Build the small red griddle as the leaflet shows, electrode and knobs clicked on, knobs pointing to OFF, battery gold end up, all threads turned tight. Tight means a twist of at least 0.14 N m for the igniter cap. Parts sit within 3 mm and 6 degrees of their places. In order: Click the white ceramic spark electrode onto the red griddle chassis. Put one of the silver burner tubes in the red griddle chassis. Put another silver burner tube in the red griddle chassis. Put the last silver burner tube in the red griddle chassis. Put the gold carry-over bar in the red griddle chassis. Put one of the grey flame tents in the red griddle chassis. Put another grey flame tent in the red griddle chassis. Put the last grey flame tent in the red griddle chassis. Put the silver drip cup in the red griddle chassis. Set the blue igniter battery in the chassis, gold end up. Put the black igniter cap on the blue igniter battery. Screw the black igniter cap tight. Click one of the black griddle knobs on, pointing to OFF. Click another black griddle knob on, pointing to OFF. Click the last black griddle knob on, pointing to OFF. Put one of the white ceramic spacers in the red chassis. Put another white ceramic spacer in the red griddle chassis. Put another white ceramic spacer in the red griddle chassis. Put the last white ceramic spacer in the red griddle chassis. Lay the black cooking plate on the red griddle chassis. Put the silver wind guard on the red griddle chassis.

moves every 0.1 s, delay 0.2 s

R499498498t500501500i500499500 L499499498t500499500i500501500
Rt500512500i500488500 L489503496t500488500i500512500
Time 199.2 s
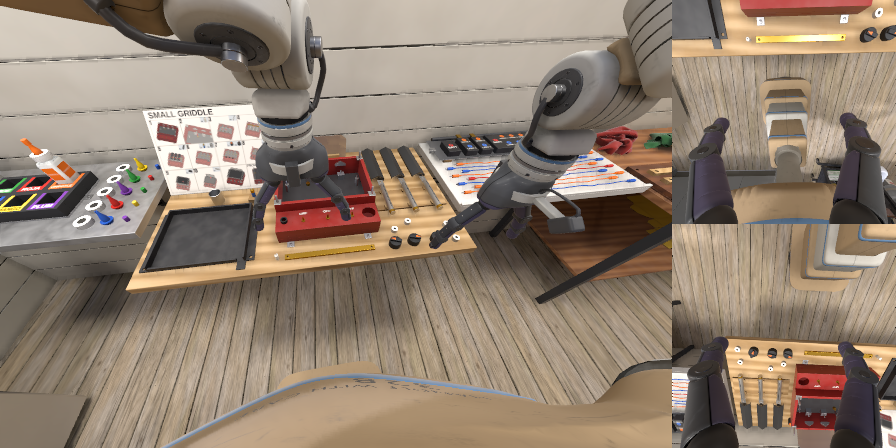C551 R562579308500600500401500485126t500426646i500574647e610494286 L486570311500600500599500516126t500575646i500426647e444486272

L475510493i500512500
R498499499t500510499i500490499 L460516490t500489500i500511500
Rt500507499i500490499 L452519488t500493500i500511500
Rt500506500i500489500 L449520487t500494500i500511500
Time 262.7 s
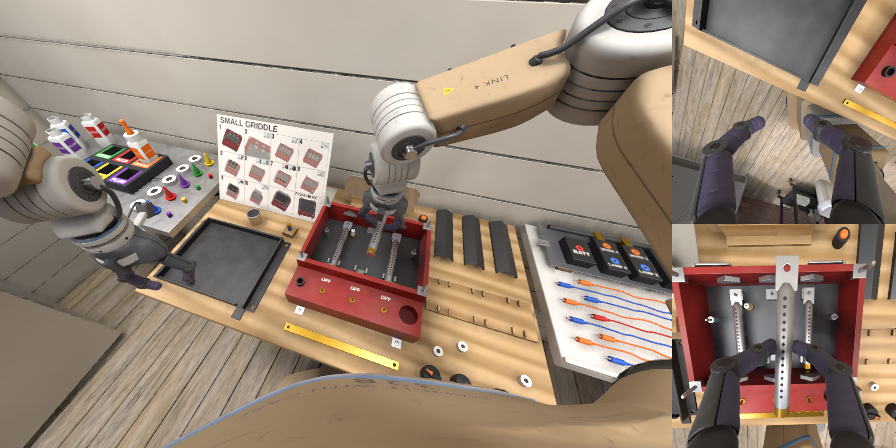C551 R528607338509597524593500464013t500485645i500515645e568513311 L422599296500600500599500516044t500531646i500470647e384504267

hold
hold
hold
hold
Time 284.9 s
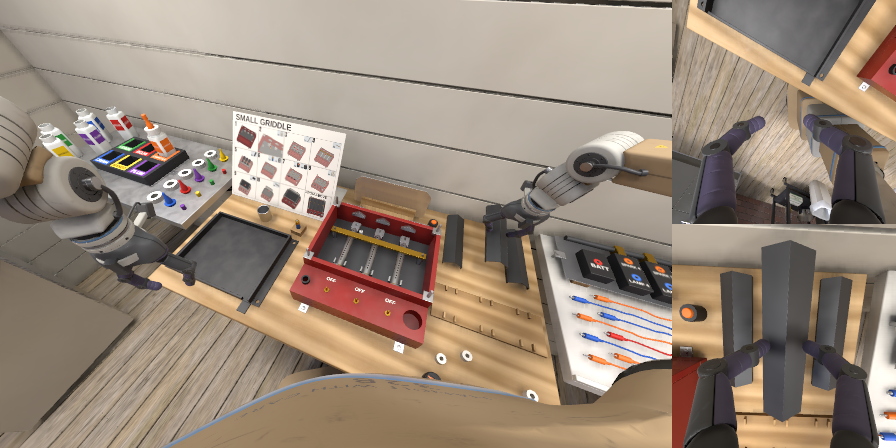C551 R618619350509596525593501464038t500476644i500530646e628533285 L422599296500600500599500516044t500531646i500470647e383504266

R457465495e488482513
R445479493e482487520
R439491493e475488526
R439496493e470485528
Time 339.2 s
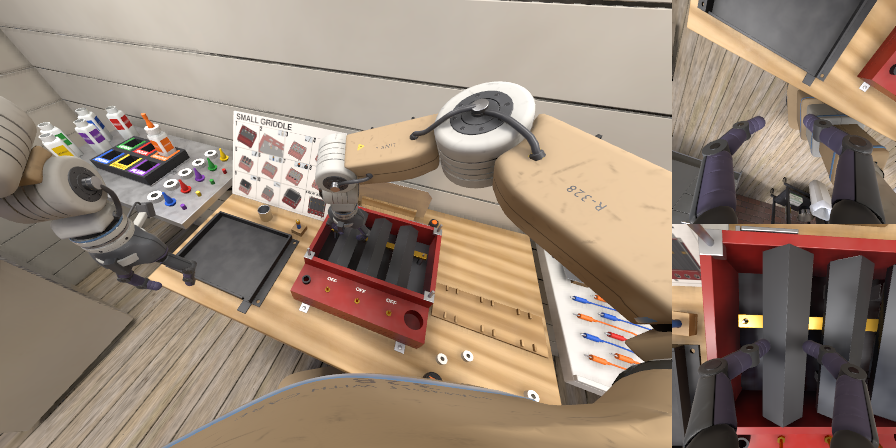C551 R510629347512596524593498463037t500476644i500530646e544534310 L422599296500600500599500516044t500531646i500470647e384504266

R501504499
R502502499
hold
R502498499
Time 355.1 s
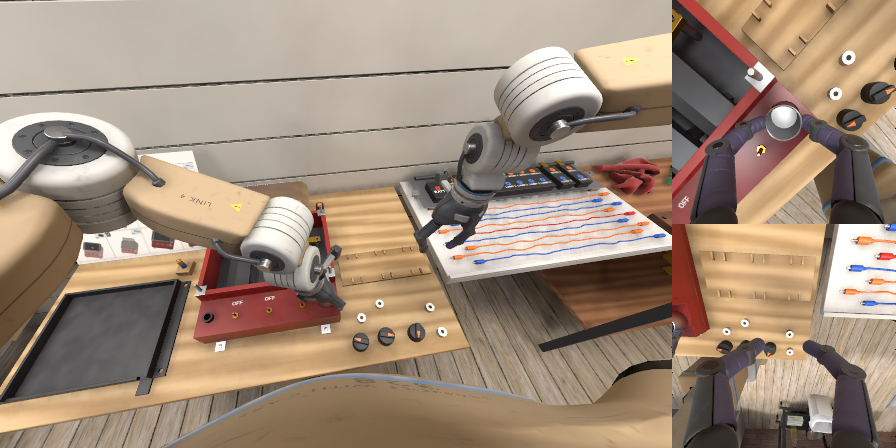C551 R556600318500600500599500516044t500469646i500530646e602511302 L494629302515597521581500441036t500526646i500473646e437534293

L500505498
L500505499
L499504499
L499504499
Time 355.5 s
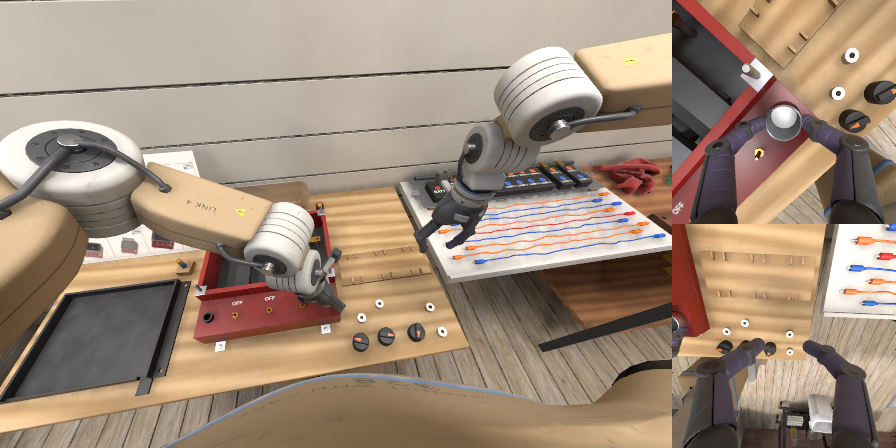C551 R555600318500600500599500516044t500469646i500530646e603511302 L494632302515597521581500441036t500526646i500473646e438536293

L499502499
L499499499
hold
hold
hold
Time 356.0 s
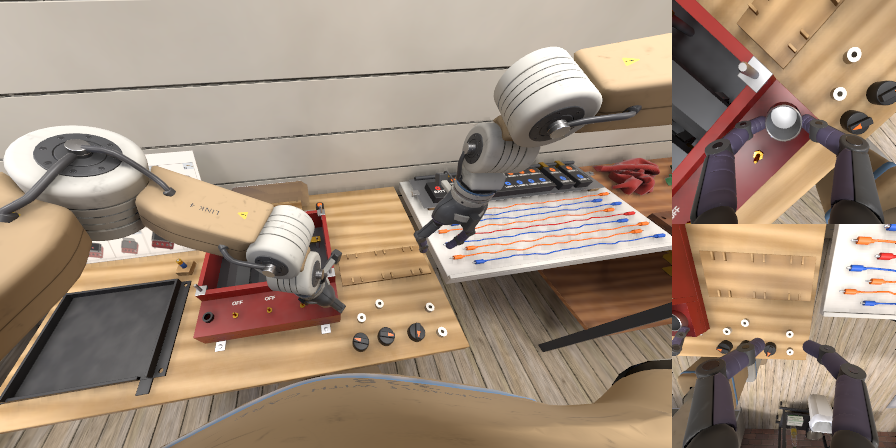C551 R555600318500600500599500516044t500469646i500530646e602511302 L494633302515597521581500441039t500528646i500472647e438537293

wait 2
Lt500485496i500524492
Lt500493498i500512497
Lt500501500i500500501
Lt500502500i500498500
Lt500504500i500496500
Lt500505500i500495499
Lt500505500i500495500
Lt500503500i500497500
Lt500501500i500499500
L499486499
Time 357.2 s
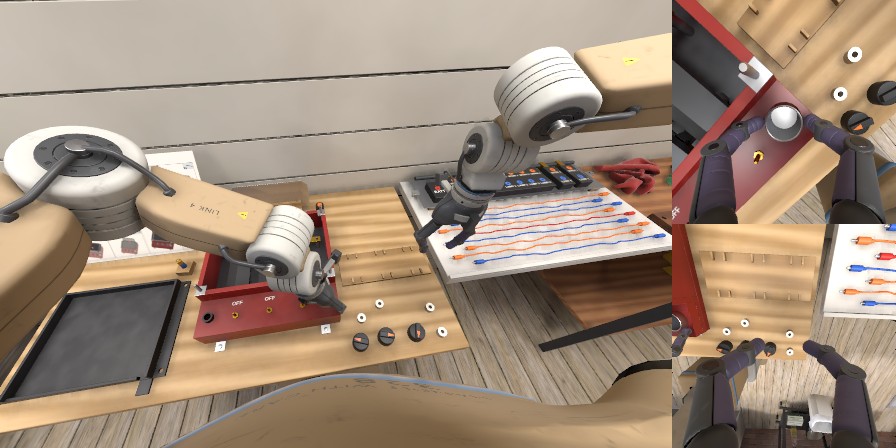C551 R555600318500600500599500516044t500469646i500530646e602511302 L494633302515597521581500441050t500534646i500467647e438537293

L497467499t500499500i500501500
L489457501500497500500t500489500i500511500
L477459505499493500500t500496500i500507499
L464471509497487500500t500496500i500504500
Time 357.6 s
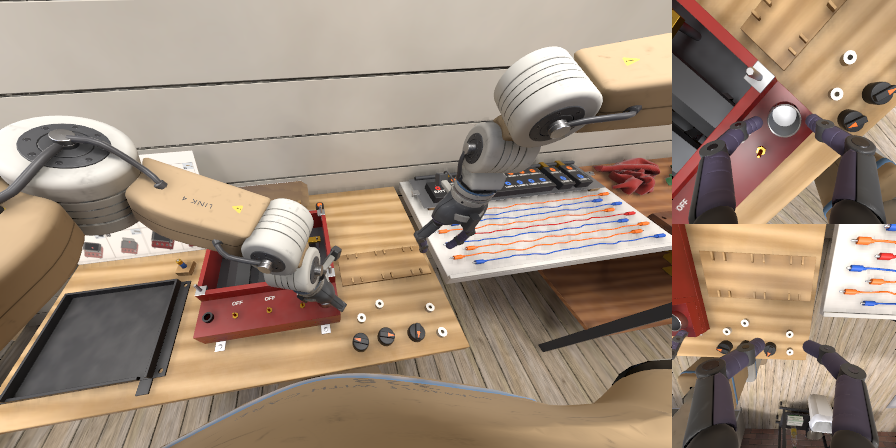C551 R555600318500600500599500516044t500469646i500530646e602511302 L493625302515596521581500441049t500533646i500467646e435529293

L453483512496483500500t500496500i500505500
L446493513495480500500t500493499i500508499
L443497514495480500500t500496500i500504500
L442499515495480501500t500495499i500507498
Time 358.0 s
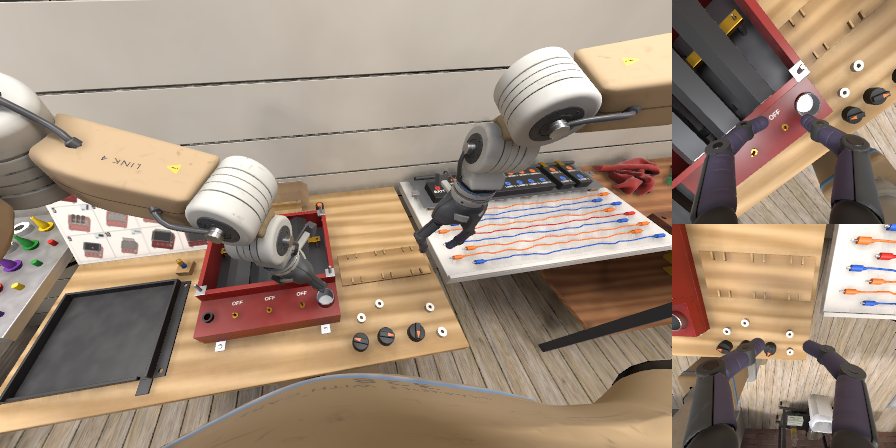C551 R555600318500600500599500516044t500469646i500530646e603511302 L475615307511597519592497461030t500524646i500477646e419524291

L441499515495479501500t500490497i500515495
L442499515496479500500t500501501i500498501
L441499515496480500500
L441499514496480500500t500506502
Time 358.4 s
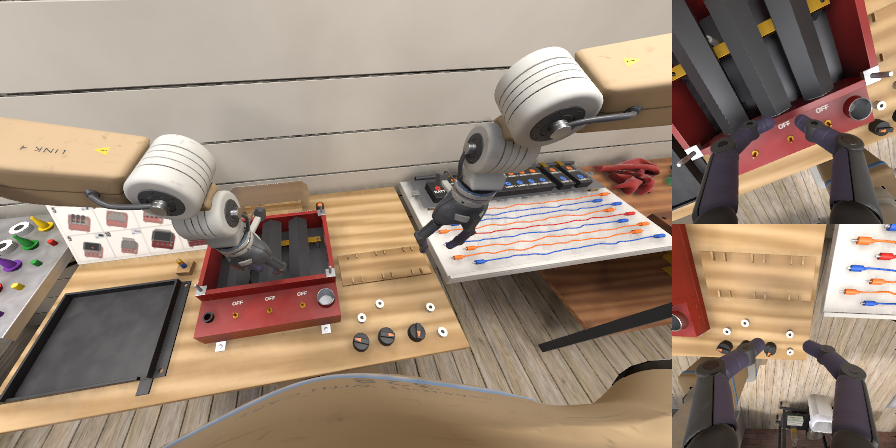C551 R556600318500600500599500516044t500469646i500530646e603511302 L454615313506599516599496486013t500517644i500487643e402524286

L442499514496480501500
L443498515496480501500e482498488
L443498515496480501500
L442498515496479500500
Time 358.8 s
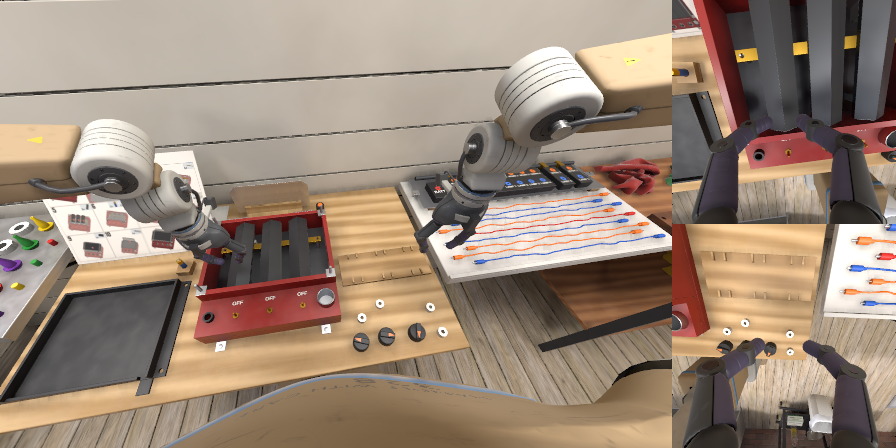C551 R556600318500600500599500516044t500469646i500530646e603511302 L431615319503599511599496515027t500522646i500478647e390524279

L443499515496480500500
L444501515496480500500
L447503513496480501500
L454511511496482501500
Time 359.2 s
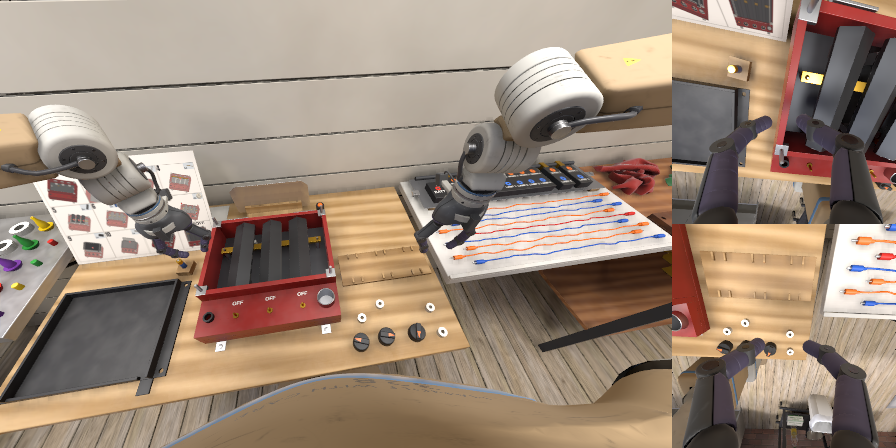C551 R556600318500600500599500516044t500469646i500530646e603511302 L405615326501600504589497545028t500523646i500478647e386525276

L464521509498486501500
L475531506499492501500
L488534503500497501500
L496526500
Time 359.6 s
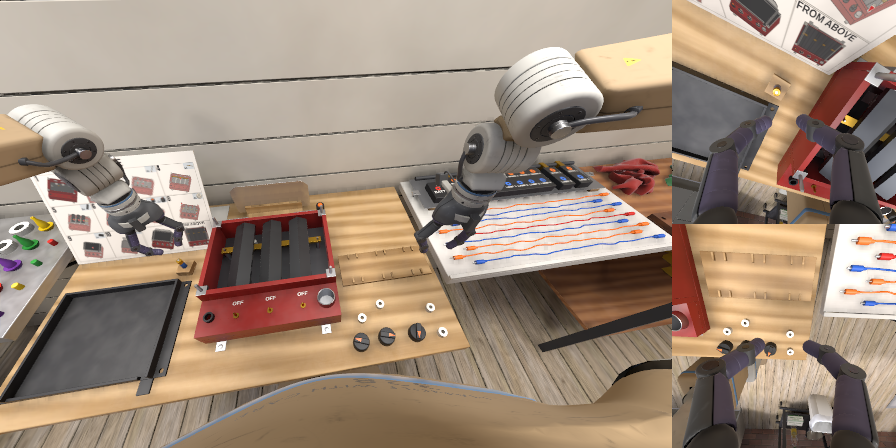C551 R556600317500600500599500516044t500469646i500530646e603511302 L389623330501600500578500562028t500523646i500478647e389532280

L500512499
hold
hold
hold
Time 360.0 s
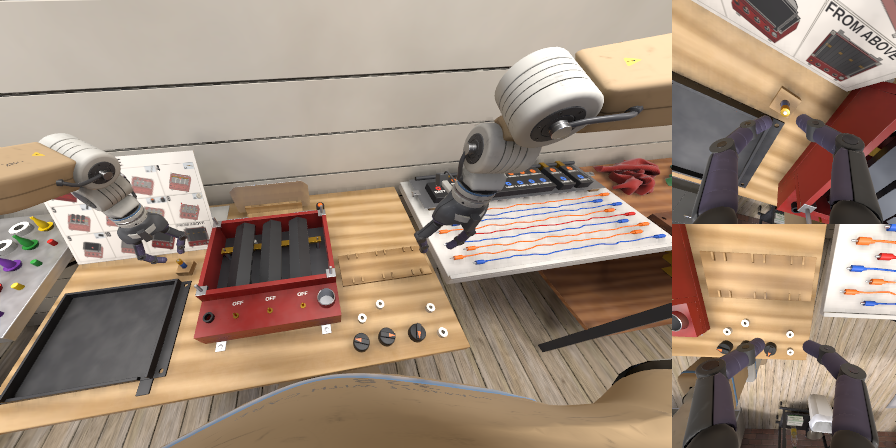C551 R556600317500600500599500516044t500469646i500530646e603511302 L387631331500600499578500563028t500523646i500478647e391537281

hold
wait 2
L502498497
hold
hold
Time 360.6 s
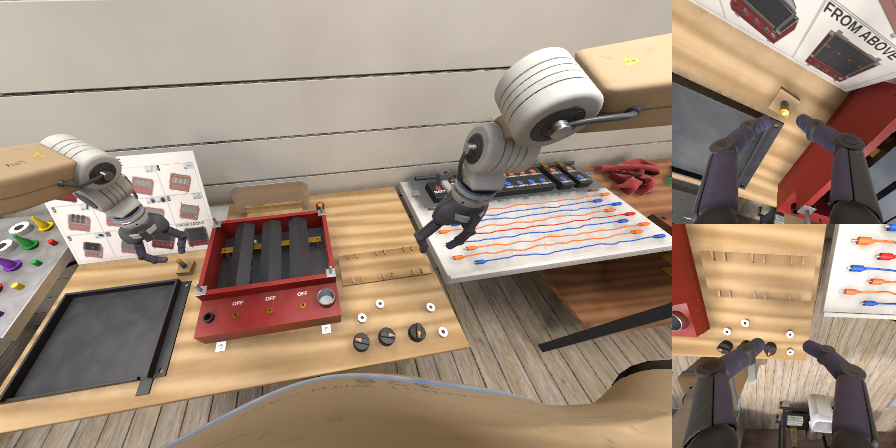C551 R556600317500600500599500516044t500469646i500530646e603511302 L388630331500600500578500563028t500523646i500478647e391537281

hold
L500506499
L500514499
L501518498
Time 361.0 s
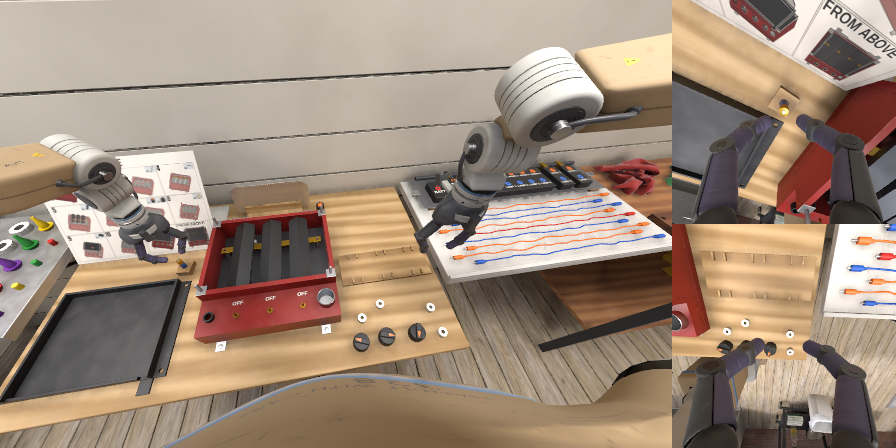C551 R556600317500600500599500516044t500469646i500530646e603511302 L388632331500600500578500563028t500523646i500478647e391537281

L501516498
L501509498
hold
L501499498
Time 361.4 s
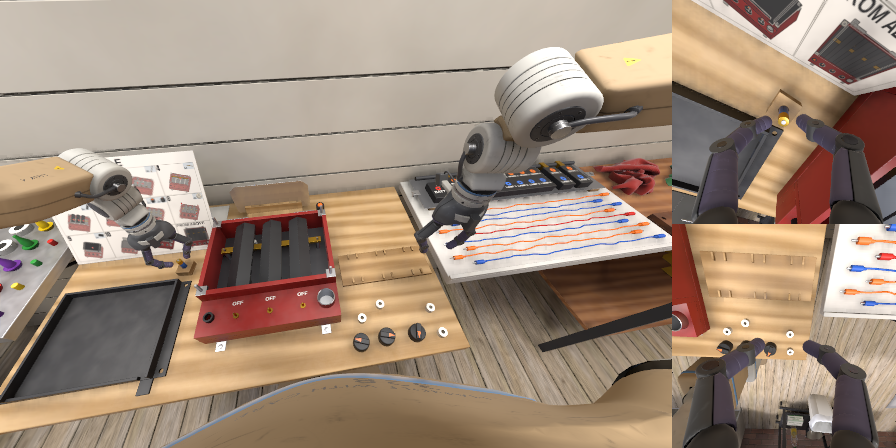C551 R556600317500600500599500516044t500469646i500530646e603511302 L388638331500600500578500563028t500523646i500478647e393542282

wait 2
Lt500495500i500505500
hold
Lt500495500i500505500
Lt500495500i500505500
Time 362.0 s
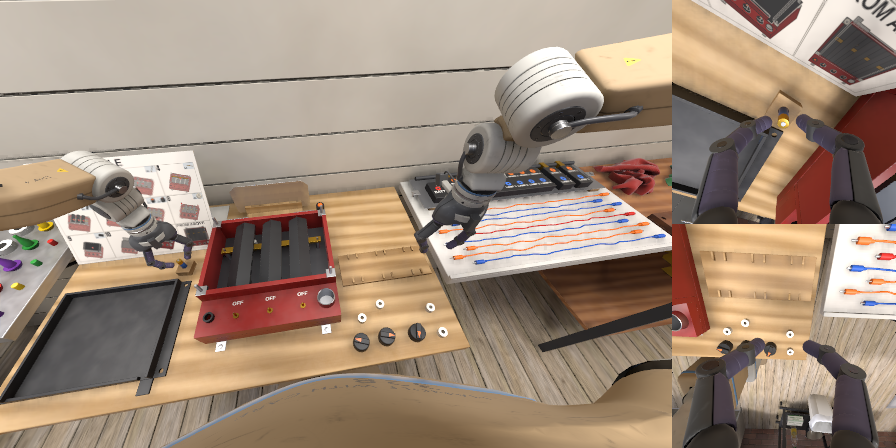C551 R556600317500600500599500516044t500469646i500530646e603511302 L388638331500600500578500563021t500519646i500481647e393542282

Lt500495500i500505500
Lt500495500i500505500
Lt500495500i500505500
Lt500497498i500506497
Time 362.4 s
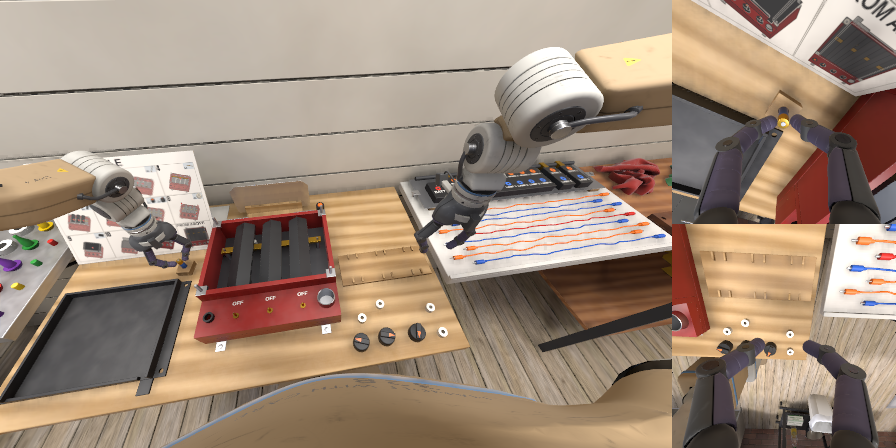C551 R556600317500600500599500516044t500469646i500530646e603511302 L388638331500600500578500563012t500514646i500485647e393542282

Lt500491496i500515493
Lt500486492i500523488
Lt500484493i500523489
Lt500484493
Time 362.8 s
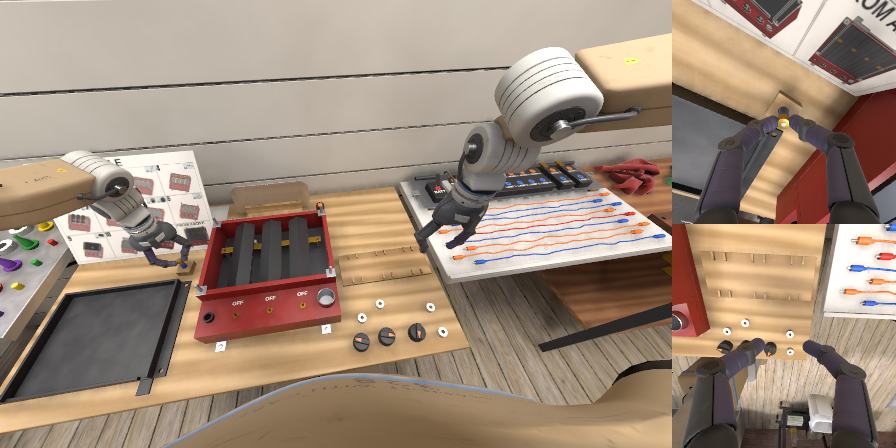C551 R556600317500600500599500516044t500469646i500530646e603511302 L388638331500600500578500563008t500513646i500488646e393542282

Lt500485493
Li500523489
Lt500490496i500516493
L501489498t500494498i500510496
L501472498
L500456498
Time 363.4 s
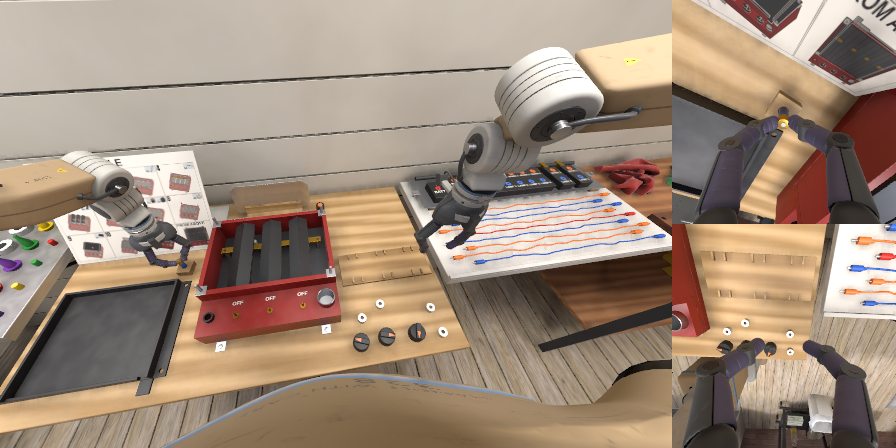C551 R556600317500600500599500516044t500469646i500530646e603511302 L388637331500600500578500563009t500513646i500487646e393541282

L500447497t500492497i500512496
L501443496t500490496i500514495
L504443495t500489495i500516493
L510448489500502500500t500487494i500519491e497466491
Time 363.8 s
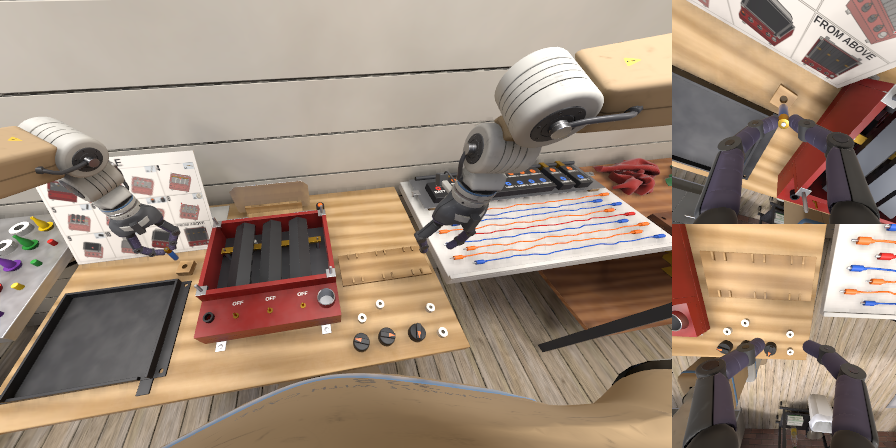C551 R556600317500600500599500516044t500469646i500530646e603511302 L388618331500600500578500563009t500513646i500487647e389529279

L519456478500507500500t500486493i500521490e492466485
L528469468499511500500t500485493i500523489e489470481
L534484461499514500500e489479482
L537494458499516500500e490488485
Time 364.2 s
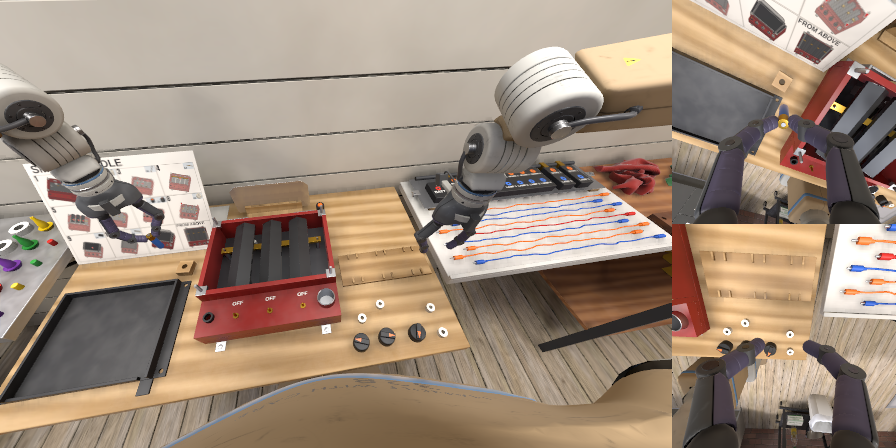C551 R556600317500600500599500516044t500469646i500530646e603511302 L396599322499600501584500554008t500512645i500487646e384515272

L539499456499516499500e492494488
L540500457499516499500
L540501457499516499500
L538506459499516499500
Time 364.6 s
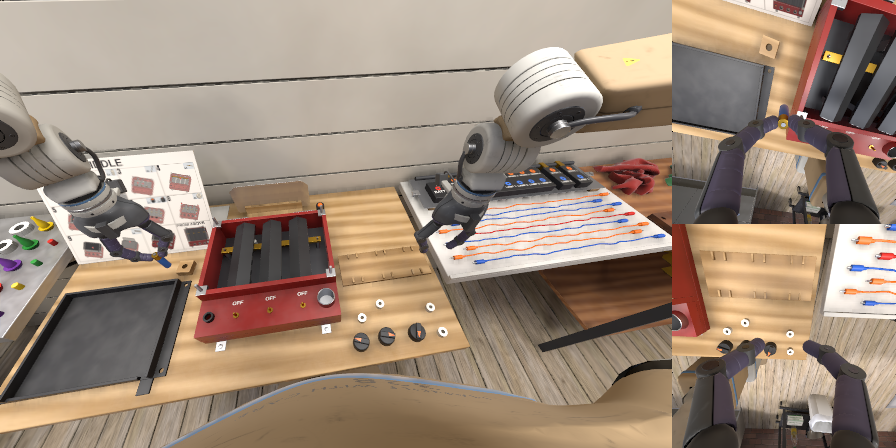C551 R556599318500600500599500516044t500469646i500530646e603511302 L412599305499600501594500534008t500512645i500487646e380511266

L535515463499515499500
L527527471499512499500
L518536481t500488495i500520491
L509538490t500486493i500522489
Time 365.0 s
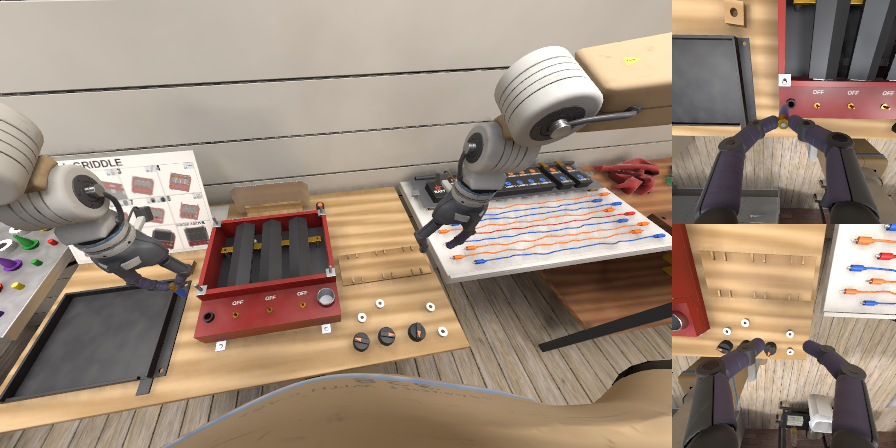C551 R556599318500600500599500516044t500469646i500530646e603511302 L424607292499600501599500516008t500512645i500487646e381513268

L504537495t500485493i500523489
L501526497
L500512498
Lt500488495i500520491
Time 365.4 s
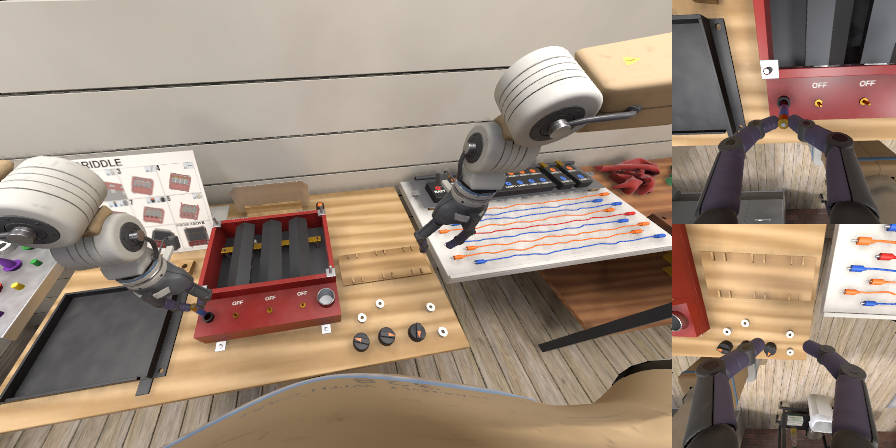C551 R556599318500600500599500516044t500469646i500530646e603511302 L425619291500600500599500516008t500512645i500487646e383523273

Lt500492497i500513495
Lt500494498i500510496
hold
Lt500493497
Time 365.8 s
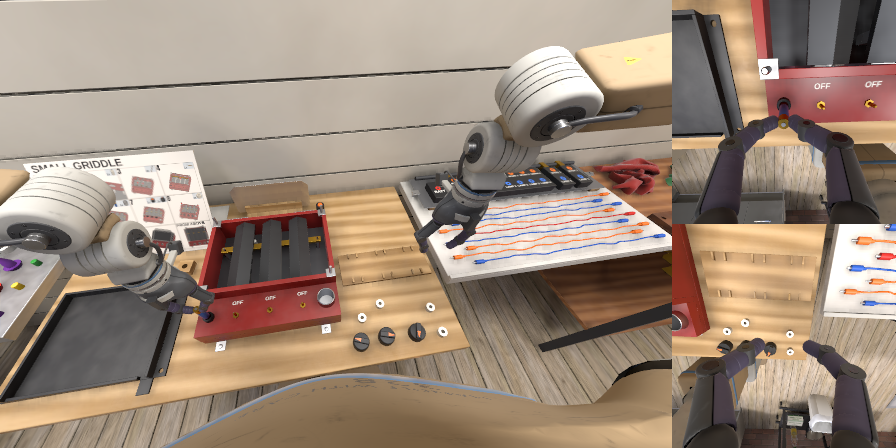C551 R556599318500600500599500516044t500469646i500530646e603511302 L425620291500600500599500516009t500513646i500487646e383523273

hold
hold
hold
hold
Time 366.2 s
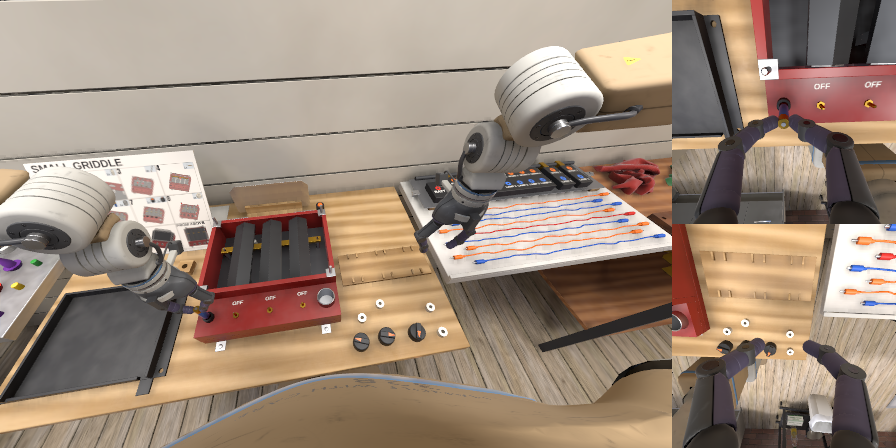C551 R556599318500600500599500516044t500469646i500530646e603511302 L425620291500600500599500516009t500513646i500487646e383523273

L500499499
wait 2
L500500499
L500502500
L500504500499500500500
L500504499
L500505499
L500505499
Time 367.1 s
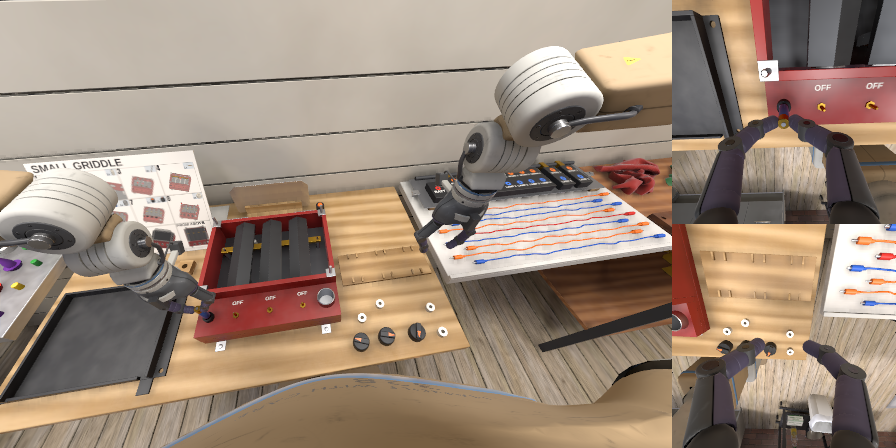C551 R556599318500600500599500516044t500469646i500530646e603511302 L425622291500600499599500516009t500513646i500487646e383525274

L500504499
L500504498
L500504498
L500505499
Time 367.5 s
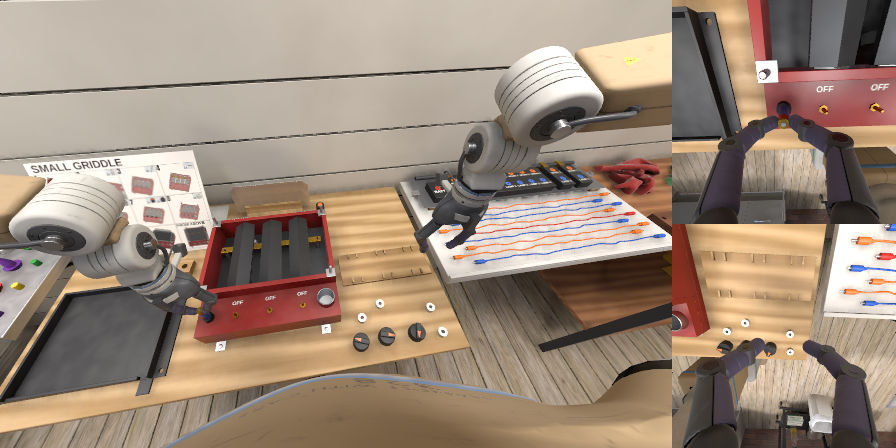C551 R556599318500600500599500516044t500469646i500530646e603511302 L425624291500600499599500516009t500513646i500487646e383526274

L500504499
L500504499
L500504499
L500505499
